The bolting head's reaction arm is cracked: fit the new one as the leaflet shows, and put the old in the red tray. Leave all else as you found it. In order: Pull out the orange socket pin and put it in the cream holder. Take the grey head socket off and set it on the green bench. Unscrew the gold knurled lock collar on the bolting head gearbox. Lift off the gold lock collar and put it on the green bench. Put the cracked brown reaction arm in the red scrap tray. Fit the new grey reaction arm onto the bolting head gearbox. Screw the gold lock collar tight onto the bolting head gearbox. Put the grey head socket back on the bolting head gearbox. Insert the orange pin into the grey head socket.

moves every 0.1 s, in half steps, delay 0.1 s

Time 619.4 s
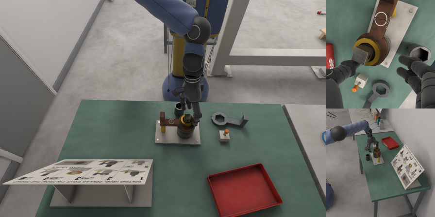C556 R527665355506597478473523594084t500442677i515549678m485549678e447549449

R468498546t500509499
R454498535t500507500
R444498517t500504500
R442500498
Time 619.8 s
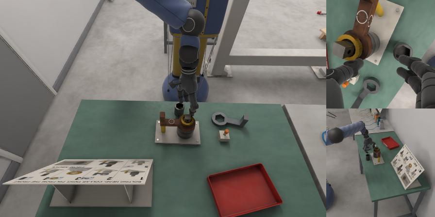C556 R522664365506597477471523593074t500453676i515549678m485549678e438548453

R451500480t500497500
R462496466t500496501e499504498
R479494455t500495501
R500494449t500492501
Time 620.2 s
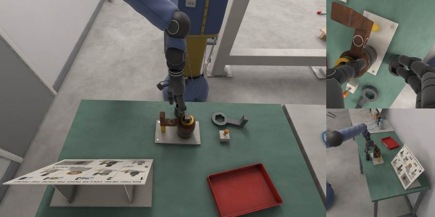C556 R510665361507597478473523594071t500456676i515549678m485549678e432549456

R521494450t500490501
R539496456t500488501
R553496470t500489500
R563494485
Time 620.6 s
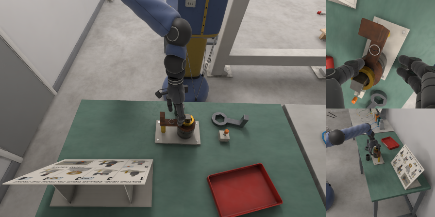C556 R511665350506598479475522594078t500448677i515549678m485549678e439551451

R549494497
Rt500503500
R504496502t500505500
Rt500505500
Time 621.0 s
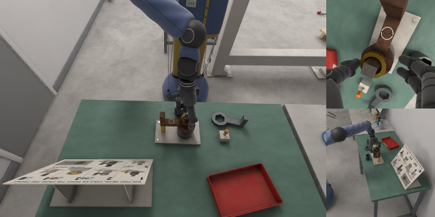C556 R521664348506597478473522594083t500443677i515549678m485549678e446551448

Rt500506500
R513498510t500506500
R532496523t500506500
R539496538
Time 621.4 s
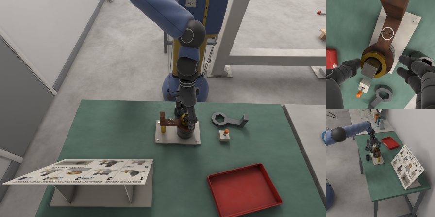C556 R521664348506597478473523594081t500446677i515549678m485549678e446551448

R527496553t500508500e495492507
R505496557
R485496555t500509499
R465498546
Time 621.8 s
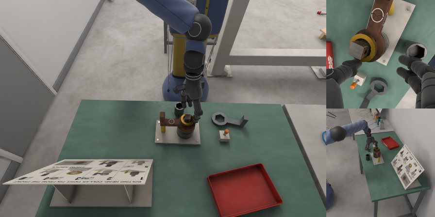C556 R527664358506597478472523593080t500447677i515549678m485549678e445549449

R454498535
R447498517
R446498500t500498501
R453498484t500495501e482504507
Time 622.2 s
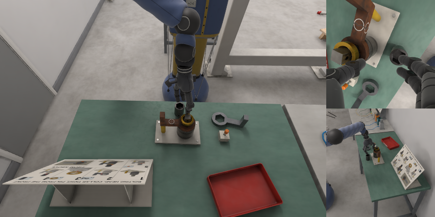C556 R518664365506597478472523593072t500455676i515549678m485549678e435548455

R464496468t500495501
R481492454507500502500t500504500i500495500m500495500
R500488446518500506500
R520484445525500508500i500495500m500495500
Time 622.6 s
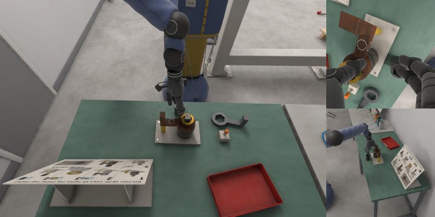C556 R509663359506598480473520594069t500457676i515549678m485548678e434549454

R538484454526500510500i500495500m500495500
R557484459521498507500i500495500m500495500
R575482460511496504500t500496501
R570484472t500501500
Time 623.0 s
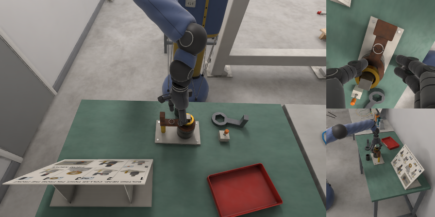C556 R513661347501600498474502597064t500456677i515543678m485542678e458550444

R534490491t500503500
R504496502
R496500501500500500500
R500500500
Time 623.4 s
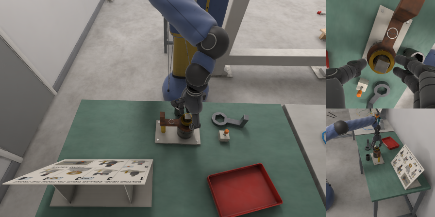C556 R522659344500600500472500596060t500458677i515541678m485540678e470551441

hold
hold
R503496503500534500500
R500496503500568500500t500504500i500496500m500495500e497526490
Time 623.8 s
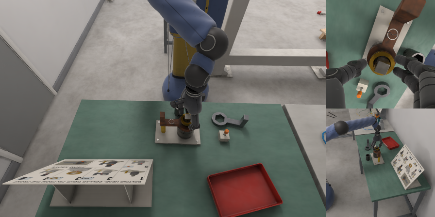C556 R522659343500600500472500596060t500458677i515541678m485540678e471551440

R500498503500580500500t500505500i500495500e498522491
R501498502498576501500t500505500i500495500m500495500
R504498502498546501500t500505500i500495500m500499500
R503498503500508500500t500501500i500499500e509506495
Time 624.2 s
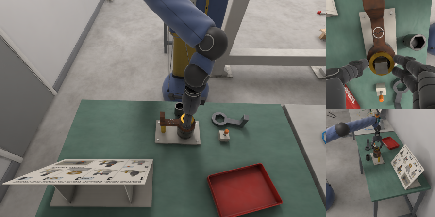C556 R522659343500600500527500596053t500462677i515537678m485537678e468555439

R504496502500460500500t500512497i500491498m500490498e517490502
R504496502500422500500t500524492i500481495m500481495
R504496502500406500500t500533488i500474492m500474492
R504494502500402500500
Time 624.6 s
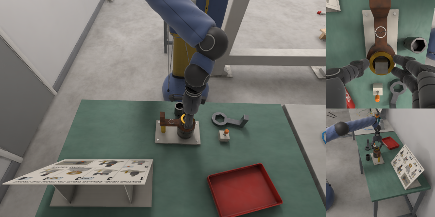C556 R522659344500600500503500600049t500464676i515536678m485536678e470552440

R504494502500402500500i500474492m500474492e528470509
R504492502498402501500
R503492503498404501500
R503492503500404500500
